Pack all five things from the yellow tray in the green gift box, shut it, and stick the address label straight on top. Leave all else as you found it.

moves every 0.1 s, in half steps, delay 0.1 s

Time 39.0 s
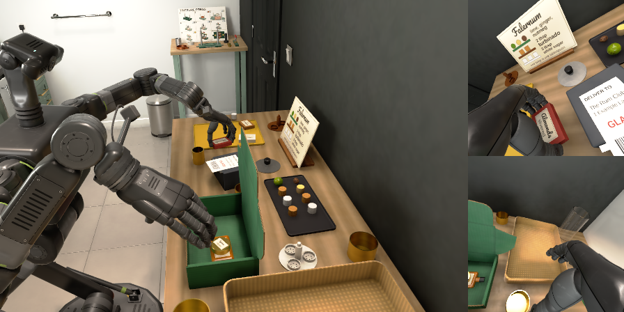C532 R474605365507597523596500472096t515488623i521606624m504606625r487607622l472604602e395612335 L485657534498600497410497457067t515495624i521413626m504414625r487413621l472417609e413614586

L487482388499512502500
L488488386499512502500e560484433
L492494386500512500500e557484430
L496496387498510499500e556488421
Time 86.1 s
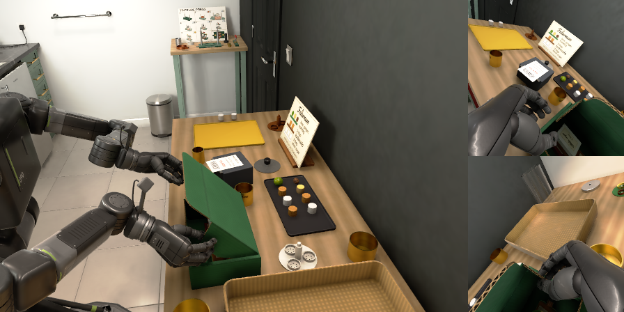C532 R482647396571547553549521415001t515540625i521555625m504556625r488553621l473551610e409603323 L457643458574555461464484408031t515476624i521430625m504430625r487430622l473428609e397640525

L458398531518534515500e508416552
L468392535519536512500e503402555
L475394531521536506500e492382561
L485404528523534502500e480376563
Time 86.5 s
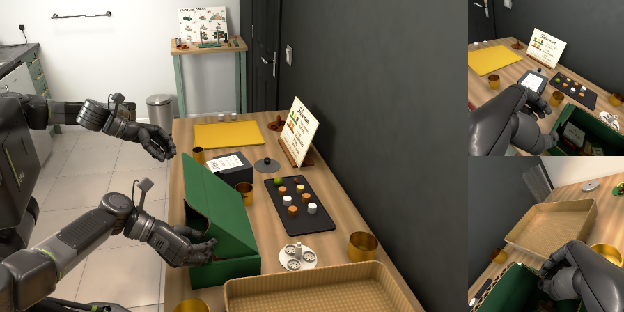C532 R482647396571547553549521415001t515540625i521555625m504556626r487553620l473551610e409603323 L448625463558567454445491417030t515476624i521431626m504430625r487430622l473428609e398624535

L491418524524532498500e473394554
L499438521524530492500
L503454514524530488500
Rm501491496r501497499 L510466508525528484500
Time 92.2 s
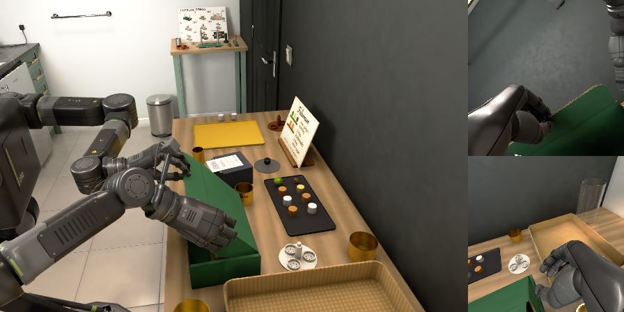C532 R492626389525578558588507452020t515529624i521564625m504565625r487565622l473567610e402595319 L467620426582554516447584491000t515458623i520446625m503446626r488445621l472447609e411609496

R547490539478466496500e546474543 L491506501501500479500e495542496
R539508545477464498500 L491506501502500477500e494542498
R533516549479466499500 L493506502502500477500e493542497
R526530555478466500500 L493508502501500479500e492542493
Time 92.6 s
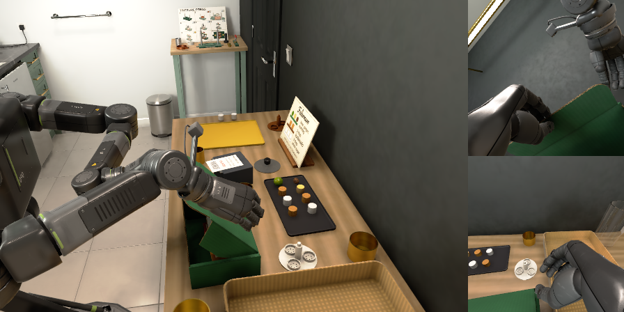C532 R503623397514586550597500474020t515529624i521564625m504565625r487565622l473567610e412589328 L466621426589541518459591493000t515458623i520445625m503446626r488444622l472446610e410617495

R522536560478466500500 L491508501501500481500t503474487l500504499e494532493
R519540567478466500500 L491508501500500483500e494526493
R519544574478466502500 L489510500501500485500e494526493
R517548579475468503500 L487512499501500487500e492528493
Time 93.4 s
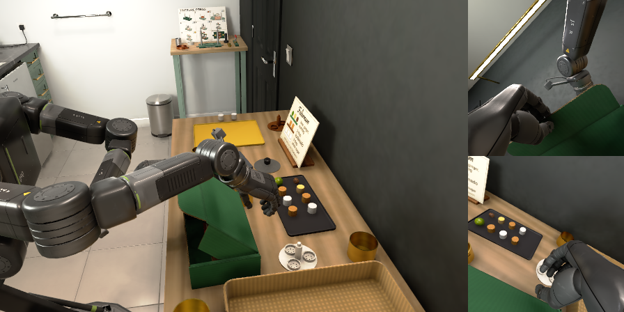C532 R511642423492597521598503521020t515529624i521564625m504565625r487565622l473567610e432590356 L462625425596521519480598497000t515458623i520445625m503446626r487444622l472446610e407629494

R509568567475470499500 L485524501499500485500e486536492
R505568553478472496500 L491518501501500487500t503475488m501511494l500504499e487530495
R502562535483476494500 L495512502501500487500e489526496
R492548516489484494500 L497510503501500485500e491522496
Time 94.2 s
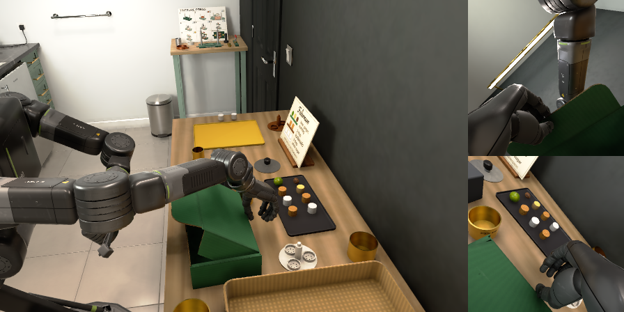C532 R512663437493600496588508546018t515531624i521564625m504565625r487565622l473567610e438599374 L459631424598500519500600501000t514458623i520445625m503446626r487444622l471445610e403641493

L512504507501500479500e489518494
Rt501496501 L514506508501500479500e488518491
Rt501494502 L516508508499500480500e489516489
Rt501492502 L522512509498500482500t504476489i500514494m502512493r501507497l500505498e488520487
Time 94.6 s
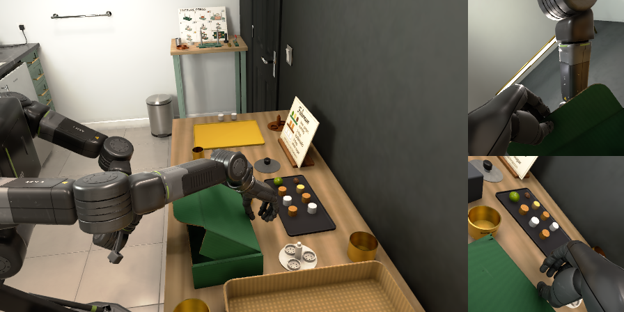C532 R512663437493600496588508546015t514534623i521564625m504565625r487565622l473567610e438599375 L460632424597486519514599505000t515458623i520444625m503445626r487443622l471445611e401644492

Rt502491503 L528522511499500487500e482528485
Rt502489503 L526530510499502497500e478534490
R497500503499500502500t503487503 L517532506496502509500e476536495
Rt503487502 L507530505494502515500e478532500
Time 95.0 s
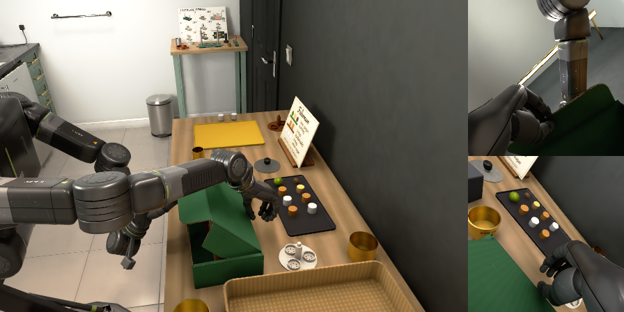C532 R512663437493600496588508546015t514535624i521564625m504565625r487565622l473567610e438599375 L463635425595477519522597505000t515458623i522445625m505446625r488445621l472448609e398649490

Rt503487502 L503528503495500518500e480528501
Rt503487502 L501524503495500519500i498511495m500511495r500503499l499499501e481524504
Rt503486502 L501520503495500518500t503474487r500502499l501499500e483522504
L503514503e489514502
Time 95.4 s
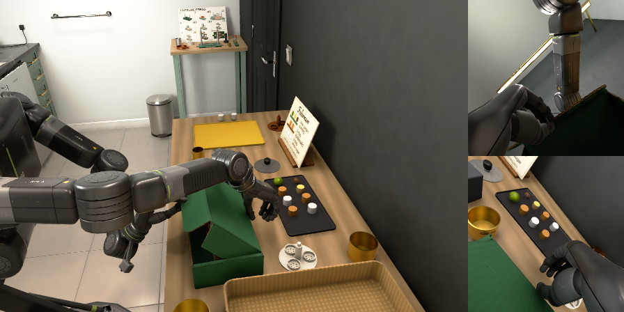C532 R513663438492600496588509547016t514533624i521564625m504565625r487565622l473567610e438599375 L464640425597488519512599503000t516459624i521446624m505445625r488447620l471449609e394655490

Rt504485502
Rt504484502 L506506507498500506500
Rt504483502
Rt504483502
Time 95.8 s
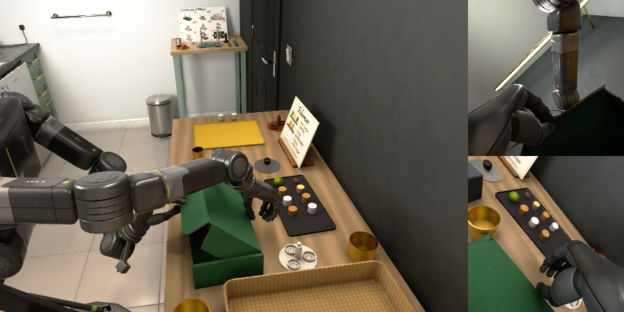C532 R513663437493600496588508547016t515533624i521564625m504565625r487565622l473567610e438599375 L463642425598491519509600502000t515460624i520446624m505444625r488447620l473449609e392656490

Rt504482502
L507510505498500512500t501486495i500506498m500507497r500501500
Rt504481502 L507518505495500524500t500501500i500501500m500501500r500501500e485516505
Rt504481502 L506526507493500536500i500499500m500499500r500499500l500499500
Rt504481502 L504526506491500540500t500499499i500499500m500499500r500498500l500498500
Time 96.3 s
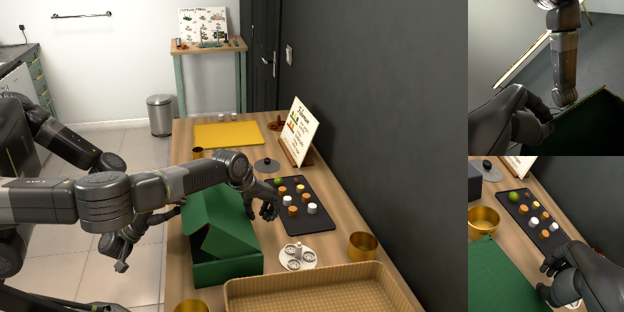C532 R513663437493600496588508547018t515532624i521564625m504565625r487565622l473567610e438599375 L463643425598497520503600501003t515462625i520445625m505443625r488446621l473449609e391658490

Rt503483502 L502522505492500538500t500498499i500499499m500500499r500497500l500497500
L502520505492500538500t500498499i500499499m500502499r500496500l500496500
L502518505493500536500t500507499i500491500m500497498r500491500l499488500
Rt501490501 L503516503492500531500t500514500i500484501m499490498r500490500l499483501
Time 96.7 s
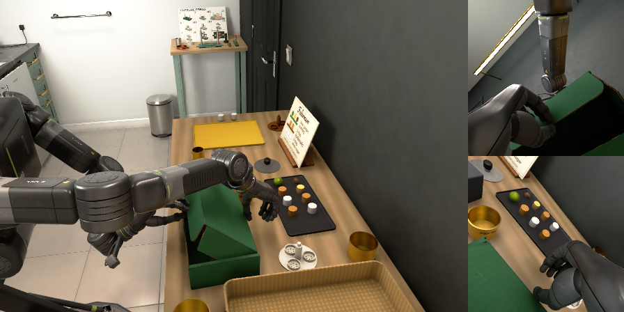C532 R512663438492600496588509547025t517524625i521564625m504565625r487565622l473567610e438599375 L464649425596522519478598496008t515464625i520443624m505438626r488444621l473446609e388661491

Rt501492501 L505512504495500526500t500517500i501481501m499483498r500486501l500484501e500500500
Rt500493501 L507506505495500519500i501487501m499485499r500487501l499485500e510490502
Rt500494501 L509502505496500516500i501492501m500494501r500490501l500491500e514486503
Rt500495500 L509500505497500514500t500503500i501497500m500501501e514484503
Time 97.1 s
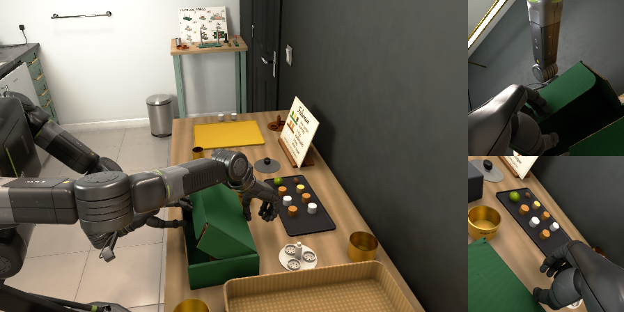C532 R512663438492600496588509547026t517523625i521564625m504565625r487565622l473567610e438599375 L464652425590539518462592492042t515480624i520423625m504422624r488429621l472427610e388662491

Rt499496500 L507500503498500510500r500498500e512486502
Rt499497500 L505498504500500506500
Rt499498500
Rt499499500 L501500503i500502500
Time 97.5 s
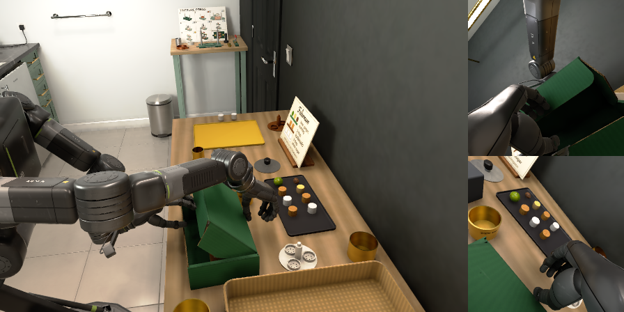C532 R512663438492600496588509546025t516524625i521564625m504565625r487565622l473567610e438599375 L465652426588545517456589491046t515483624i521420625m504423625r488423622l472421610e390659492

Rt499500500
Rt499501500 L499500502i500503500
R500498500t500501500 L487496499
R502498501t500502500 L473492498i500503500
R501486503501500496500t500503500 L467486496501500498500i500503501
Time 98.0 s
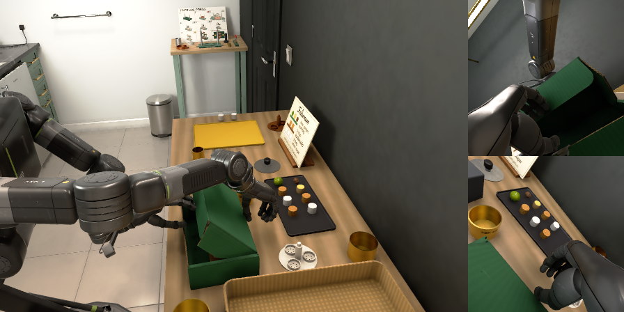C532 R512664437492600496588509546024t515525625i521564625m504565625r487565622l473567610e438599375 L464652425587545517455589491046t515483624i521421625m504423625r488423622l472421610e389659492

R499470504502500494500t500503500 L469482497
R487446499504500491500 L477482498m500501500
R472432496504500491500 L485486499i500501500
R452428490505500491500 L496494500
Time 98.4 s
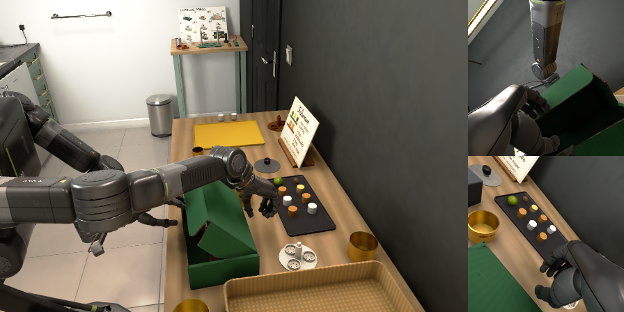C532 R512659438495600498588505547021t515528625i521564625m504565625r487565622l473567610e438596373 L459649424588545517456590492045t515483624i521423626m504423625r488423622l472421610e388661492

R436442489504500495500 L501502503i500500499
R428470488501500496500 L507516503499500502500
R431496489501500498500 L513526505498500506500
R452510492501500496500 L515532506498500510500
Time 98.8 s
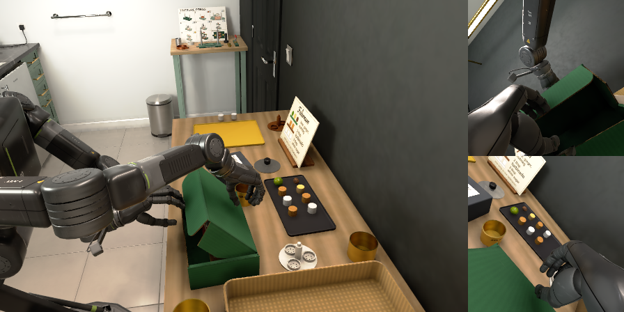C532 R501648435501600500589499546021t515529625i521564625m504565625r487565622l473567610e433589361 L459650424588545517456589492045t515483624i521424625m504423625r488423622l472421610e388661491

R470514495501500496500 L513532505498500512500e498502499
R479518499501500496500t501492501 L505532504498500510500e499502497
R481520499503500497500t502490502 L497530501496500509500
R481522499504498495500t502488503 L493530502496500509500i500498501
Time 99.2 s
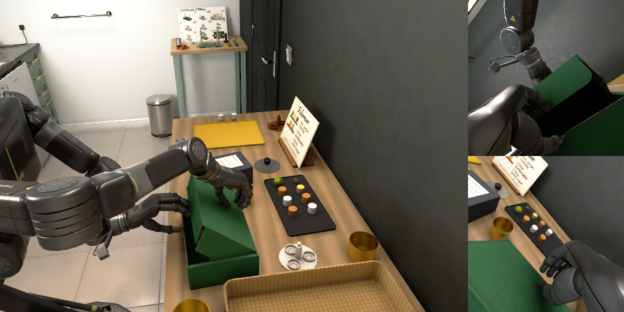C532 R495649434504600502589496546012t514537622i521564625m504565625r487565622l473567610e431588355 L461657425584551517450586491043t515483624i521425625m504424625r488423622l472421610e387662492

R484524498502498494500t503486503 L493526502498500510500i500497501
R484526498502500494500t503484504 L491522501499500508500
R485528499502500494500t503483504 L489518500498498506500i500496501m500499501
R485528501504500495500t503482504 L484510498i500495501
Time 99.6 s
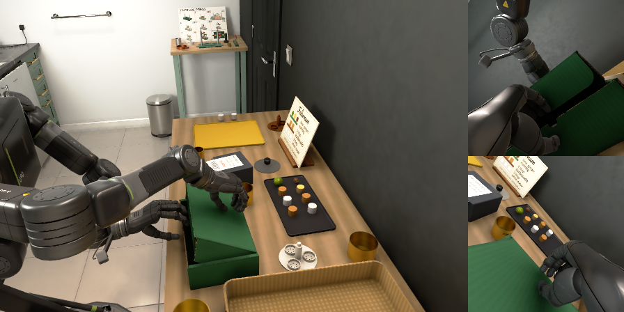C532 R493652433509600504588490546013t514536622i521564625m504565625r487565622l473567610e430590352 L460663425581557516444582490042t515483624i521426625m504425625r488423622l472421610e385664491

R485528499503500497500t503481503 L474500495500500500500m499497501
R485530499501500496500t504481503 L466494494
R487530499502500494500t504480503 L462490494i500496500m500497500
R489528500t503483502 L465488495m500499500e497502497
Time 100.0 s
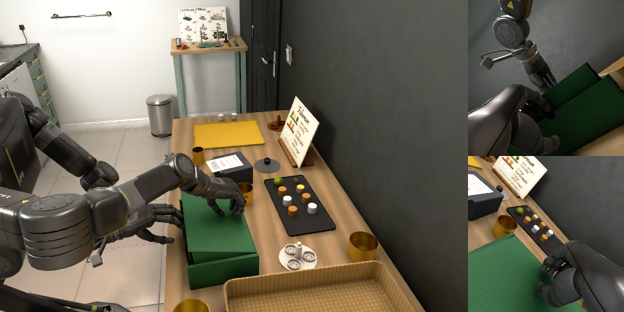C532 R491656433513599507588485546018t515531624i521564625m504565625r487565622l473567610e429593350 L455665424580558516443582489044t515483624i521424626m504424626r488423622l472421610e383666491

R494522500501500496500t501490501 L468486494i500501499
R497518501t500495501 L474488496i500502500m500501500
R498518499t499498501 L480490497i500502500
Rt499500500 L489494500
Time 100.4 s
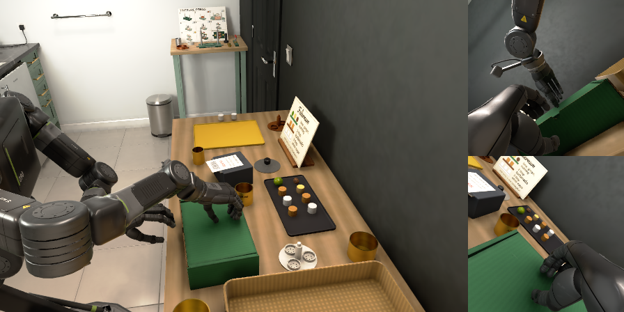C532 R490659433516598508587482546029t517520626i521564625m504565625r487565622l473567610e429596349 L449663423580557516444582489045t515483624i521422626m504423626r488423622l472421610e382666490

Rt499501500
Rt498502500
R502518501t498503500
Rt498504500
Rt498505499
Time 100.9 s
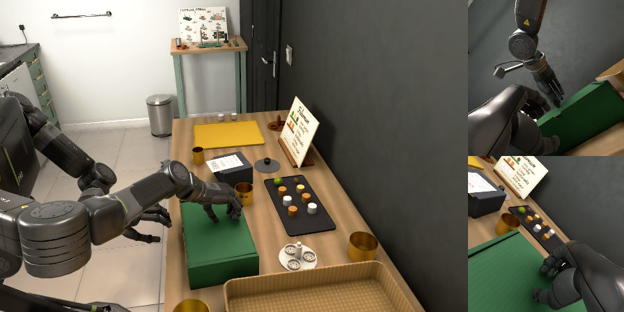C532 R489659433515598508587483546027t516522626i521564625m504565625r487565622l473567610e429596349 L448662422580557516444582489044t515483624i521423626m504423626r488423622l472421610e382667490

Rt498506499
Rt498507499 L506500502
Rt499507499
Rt499508499
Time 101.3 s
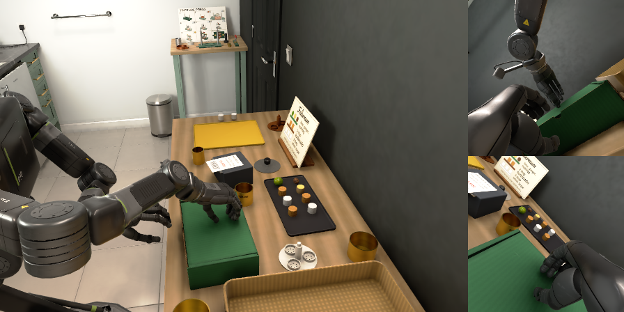C532 R489659433515599508587483546025t515525625i521564625m504565625r487565622l473567610e429596349 L448662422580557516444582489044t515483624i521423626m504423626r488423622l472421610e382667490

L504500501
Rt499508499
Rt499506499
Li500499500
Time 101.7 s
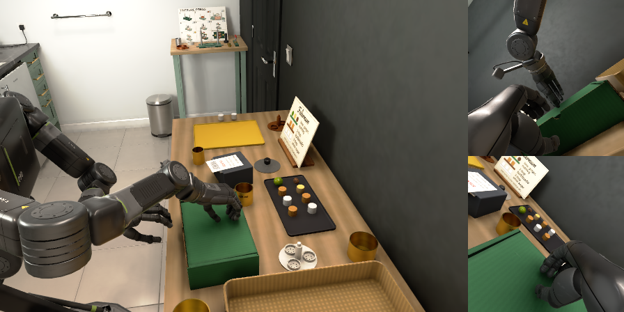C532 R489659433515599508587483546019t515530624i521564625m504565625r487565622l473567610e429596349 L448663422580557516444582489044t515483624i521423626m504423626r488423622l472421610e382666490

Lt500506501i499493501m500508497r500504498
Rt500501499 Lt500516501i497482501m501522482r500519489l503514497
Lt500524500i495476499m502531463r502536466l506532485
Rt499500500 Lt500523498i495479497m502524458r503531456l507538463
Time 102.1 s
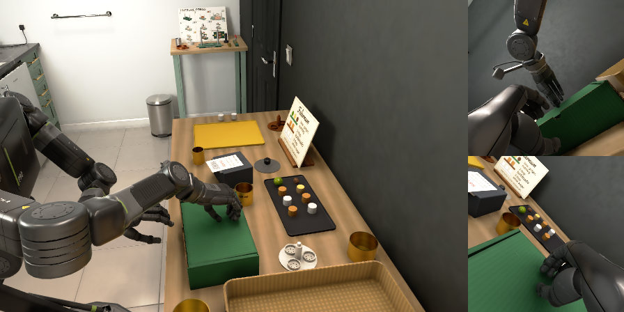C532 R489659433515598508587483546017t515532624i521564625m504565625r487565622l473567610e429596349 L448662422580557516444582489050t515489625i520415627m504434620r487430618l473425609e382666490

R504512500 Lm501510468r502515459l503524458
Rt500499501 Lm501502488r501503480l501507470
Lm500500495l500500488
Rt500498501 Lm500500497r500500498
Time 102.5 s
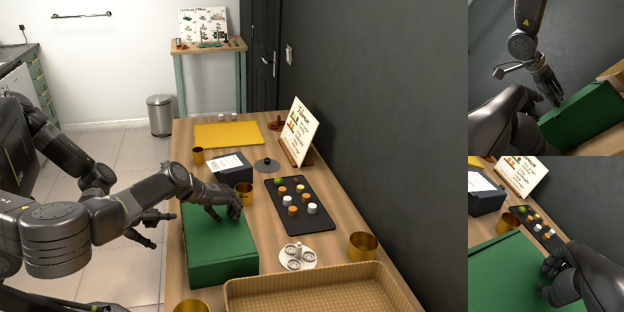C532 R489659433515598508587482546017t515532624i521564625m504565625r487565622l473567610e429596349 L448662422580557516444582489070t515511623i515396624m506457577r490460570l478462566e382666490

Lm500500497r500499496l500500496
Rt499497501
Lr500500498
hold
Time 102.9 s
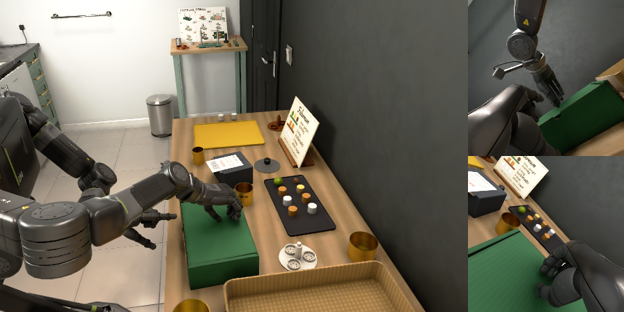C532 R489659433515598508587482546018t515532624i521564625m504565625r487565622l473567610e429596349 L448663422580557516444582489070t515512623i515396624m506457574r490460566l478461561e382666490

Rt499496501
hold
Lr500499500
Rt499495501
hold
hold
Rt499495501
Rt499494501
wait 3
Rt499494501
R500512500t499498501i500498500m500497500r500497500l500497500 L499498502t500494502i500502501
R496500499t499503500i500495500m500495500r500495500l500495500 L495486502t500488501i500508501
R493484495t500503500e496486494 L492472505t500485501i500512501e501500498
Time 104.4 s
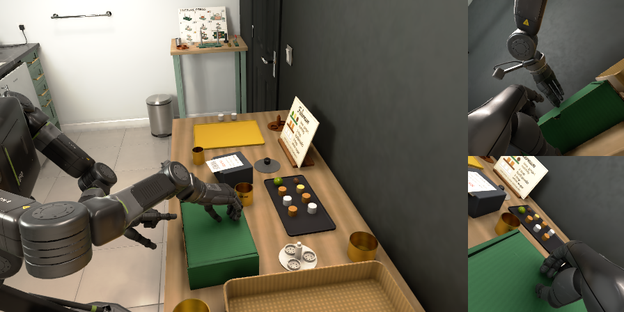C532 R489659433515598508587482546017t515531624i521563625m504563626r487563622l473565610e429596349 L448662422580557516444582489067t515509624i515397625m506457574r490460566l478461560e382666490

R497468484499500504500i500498499m500499499 L494470528500496500500i500513500e507496515
R502454471497500507500t501512496i500494498m500497498 L500478558501494498500t500491500i500511500e506496541
R505450453496498509500t500501500i500499500m500499500 L505486588501494498500t500488500i500512500e503498572
R507448443496498511500t500504499i500499500m500499500 L508490608499494497500t500488500i500512500e494498588
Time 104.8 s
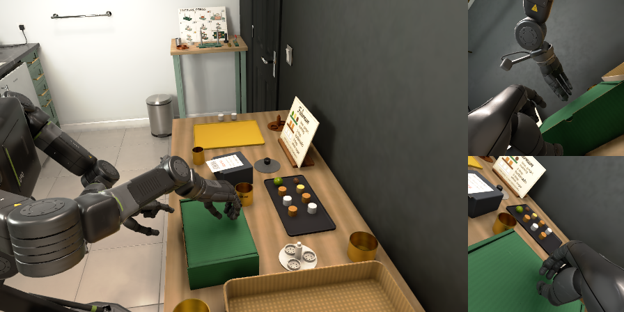C532 R489653429512599507588486546005t515538623i521557624m504559624r487560622l473562610e427592346 L448658429580557518444582488044t515494625i515413625m506457574r490460566l478461560e383666494

R507454449496498509500t501511496i499495498m501497499 L511494618499492497500t500490500i500512500e489496596
R503462463498498506500t500497501i500501500m500501500 L515496619501492496500t500491500i500512500e483492594
R499478480i500503501m500501501 L517500613501492496500t500491500i500505500e481490589
R498488493499500502500 L518502610501490496500t500491500i500505500e480488582
